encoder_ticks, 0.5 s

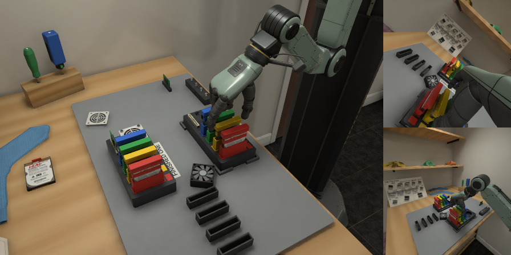R joints 10 -3 133 -9 -92 7, 504 -88 139, 1 -5 -100, 93 -36 3, 59, tips 19 3 149, 19 109 150, 8 53 81, -13 50 72. Torso joints 721. Base. Camera 1049 238 649, -58 -48 -65, -64 77 0
2156,2013,3558,1943,1004,2132,59,19,3,149,19,109,150,8,53,81,-13,50,72,721,0,0,2048

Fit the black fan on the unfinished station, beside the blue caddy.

2156,2031,3578,1942,967,2125,60,19,2,149,19,110,150,8,53,89,-13,49,79,721,0,0,2048
